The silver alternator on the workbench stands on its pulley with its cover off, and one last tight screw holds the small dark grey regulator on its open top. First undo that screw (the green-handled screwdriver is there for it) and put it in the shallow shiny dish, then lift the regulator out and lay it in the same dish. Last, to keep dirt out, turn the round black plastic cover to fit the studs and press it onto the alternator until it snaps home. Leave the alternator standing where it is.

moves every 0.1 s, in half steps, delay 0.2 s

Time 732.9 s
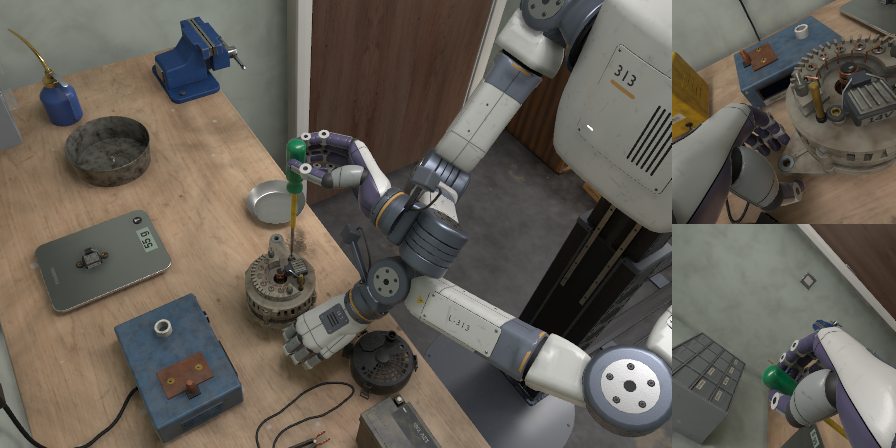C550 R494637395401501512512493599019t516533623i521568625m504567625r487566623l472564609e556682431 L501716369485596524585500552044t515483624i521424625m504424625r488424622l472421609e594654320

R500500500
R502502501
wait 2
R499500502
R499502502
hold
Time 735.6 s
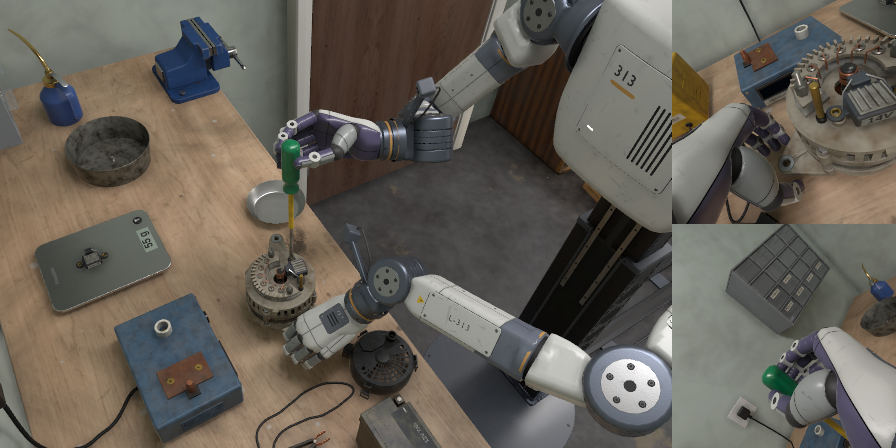C550 R492638397437501422422493563019t516533623i521568625m504567625r487565623l472564609e557684486 L501716369485596524585500552044t515483624i521424625m504424625r488424622l472421609e594654320

R488500505502448501500
R487500503500450500500e485426577
R487500503500450500500e482426564
R485500502500450500500e477422552
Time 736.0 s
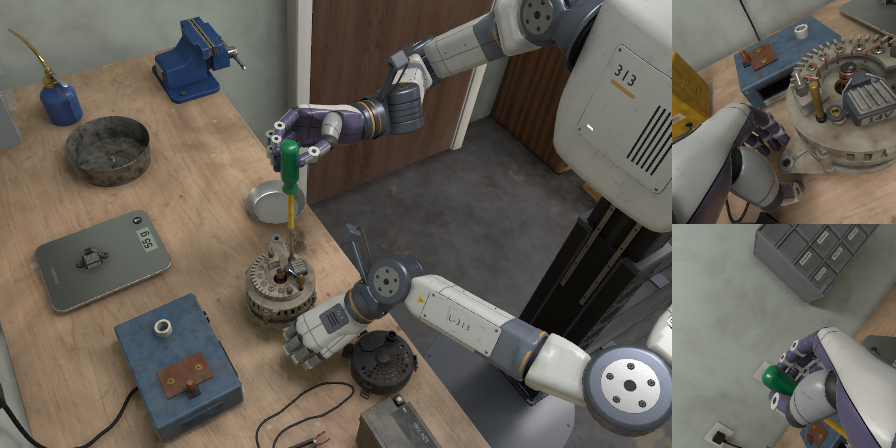C550 R492638397469501405405493531019t516533623i521568625m504567625r487565623l472564609e553669508 L501716369485596524585500552044t515483624i521424625m504424625r488424622l472421609e595654320

R485500502502450501500e466414540
R485500500500450500500
R486500498500448500500
R484500498500448500500
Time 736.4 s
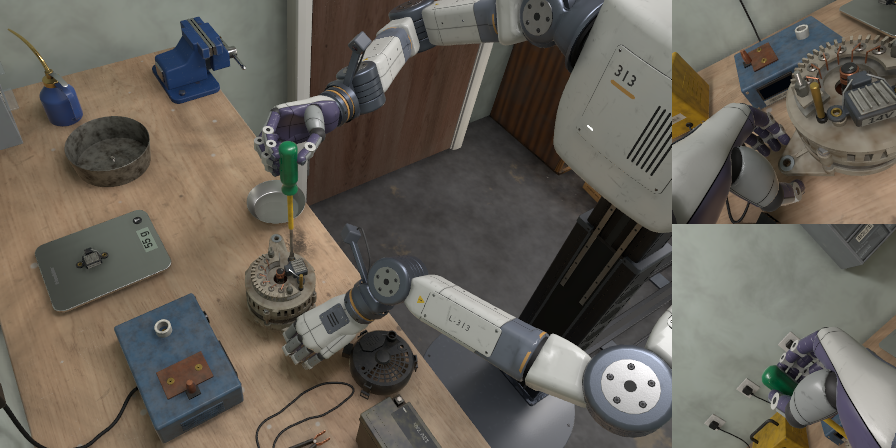C550 R491638397503501400400493497019t516533623i521568625m504567625r487565623l472564609e548654518 L501716369485596524585500552044t515483624i521424625m504424625r488424622l472421609e594654320

R484498500500450500500
R484500500500452500500
R490502497502460501500
R495502496502470501500
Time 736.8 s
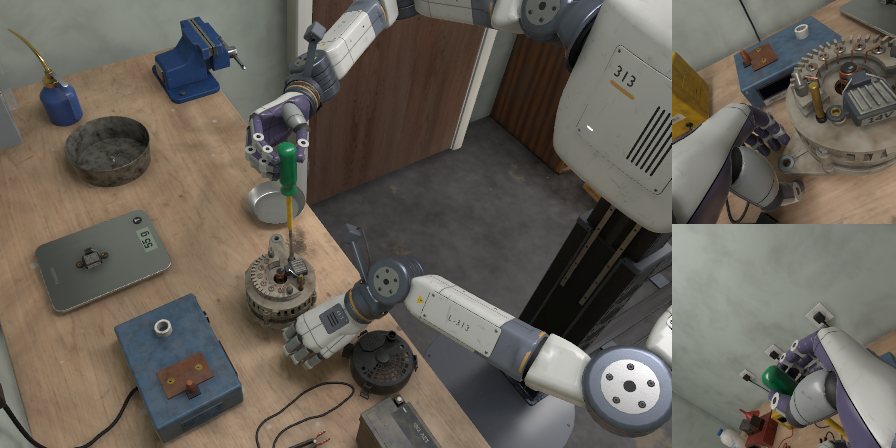C550 R490638396542500409409493458019t516533623i521568625m504567625r487565623l472564609e535634518 L501716369485596524585500552044t515483624i521424625m504424625r488424622l472421609e594654320

R499500498502482501500
hold
hold
Rt500524490r501496499
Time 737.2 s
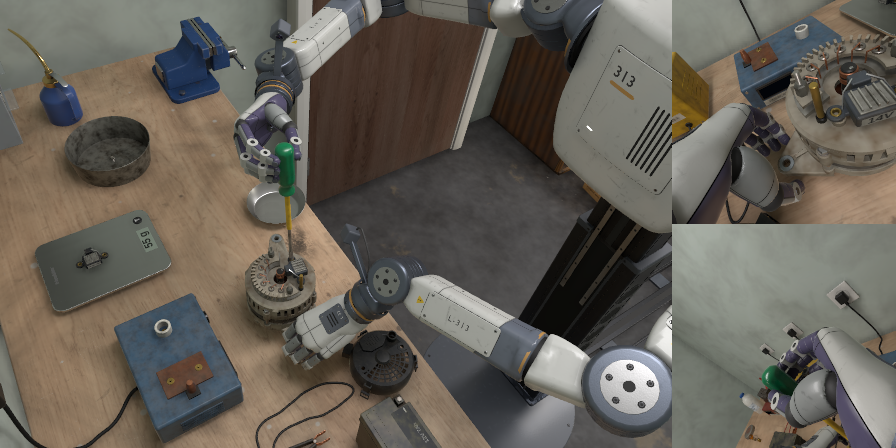C550 R490638396558501418419494442019t516533623i521568625m504567625r487565623l472564609e532634514 L501716369486596524585500552044t515483624i521424625m504424625r488424622l472421609e594654320

hold
hold
hold
hold
R500488500
